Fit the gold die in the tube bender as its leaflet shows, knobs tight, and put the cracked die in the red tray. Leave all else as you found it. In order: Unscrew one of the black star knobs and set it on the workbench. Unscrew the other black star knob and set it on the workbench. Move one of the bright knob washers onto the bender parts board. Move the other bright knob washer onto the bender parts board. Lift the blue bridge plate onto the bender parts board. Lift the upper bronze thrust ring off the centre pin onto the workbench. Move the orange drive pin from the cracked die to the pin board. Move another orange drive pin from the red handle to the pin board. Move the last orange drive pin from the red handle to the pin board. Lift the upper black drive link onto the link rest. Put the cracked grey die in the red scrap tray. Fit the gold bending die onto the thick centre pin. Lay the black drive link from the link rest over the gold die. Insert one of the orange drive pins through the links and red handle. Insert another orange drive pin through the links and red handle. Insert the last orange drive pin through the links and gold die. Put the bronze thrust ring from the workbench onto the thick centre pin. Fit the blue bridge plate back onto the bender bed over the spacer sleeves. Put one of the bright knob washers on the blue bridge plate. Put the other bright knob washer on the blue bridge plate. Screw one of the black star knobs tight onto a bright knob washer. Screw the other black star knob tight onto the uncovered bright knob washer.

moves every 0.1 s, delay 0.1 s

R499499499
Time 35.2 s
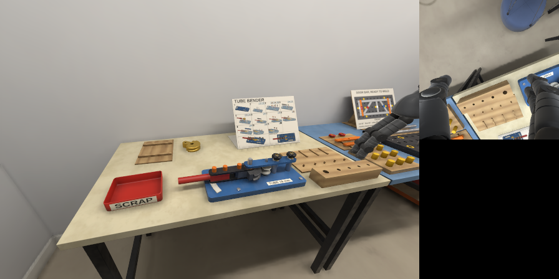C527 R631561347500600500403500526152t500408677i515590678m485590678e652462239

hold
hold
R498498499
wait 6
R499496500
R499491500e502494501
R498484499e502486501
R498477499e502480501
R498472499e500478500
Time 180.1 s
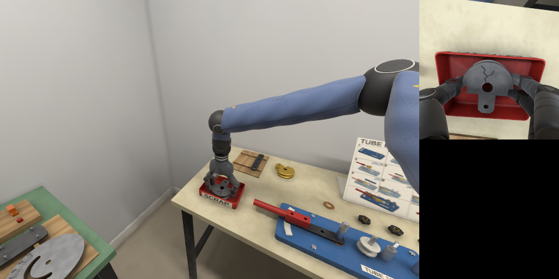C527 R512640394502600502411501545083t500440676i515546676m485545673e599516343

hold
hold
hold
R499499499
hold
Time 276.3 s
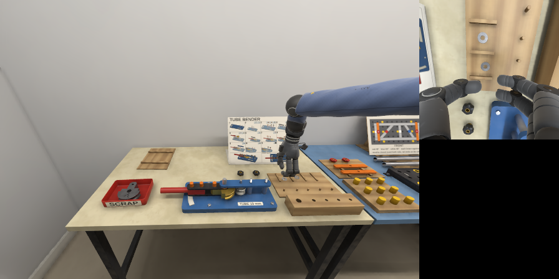C527 R592628415500600501502501400027t500474658i515524660m485524660e637510319

R445471472e488482499
R444477470e488487502
R442482470e487490504
R442488470e485493507
R442494470e484497510
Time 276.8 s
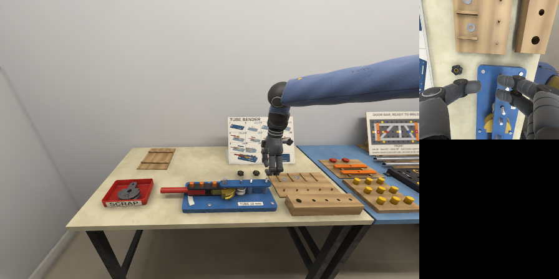C527 R564615400500600501503501400027t500474658i515524660m485524660e632500318

R451502474e486502511
R463509481
R479511489
R491507495
R498503498
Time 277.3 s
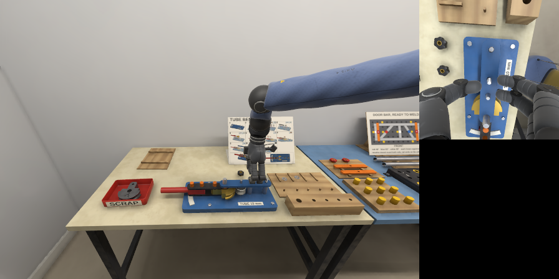C527 R545618390500600500503500400027t500474658i515524660m485524660e625499322

hold
hold
hold
hold
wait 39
R500498501
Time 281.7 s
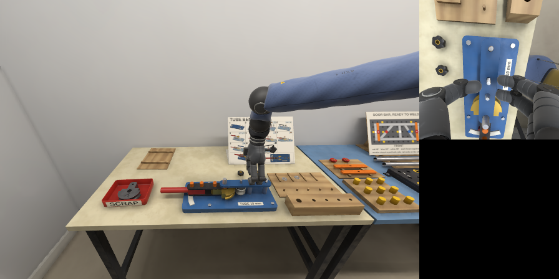C527 R545618390500600500503500400027t500474658i515524660m485524660e625500322

R511492506
R524487513
R542490522
R555498529500501500500e515504492
R561506532e514508495
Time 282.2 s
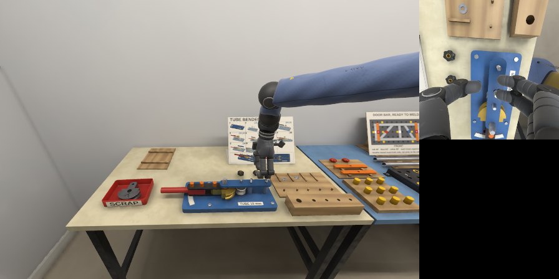C527 R559615397499600500503500400027t500474658i515524660m485524660e629499320

R561511532e512512499
R559519531e510518503
R556525530e507521506
R549532526
R540535521
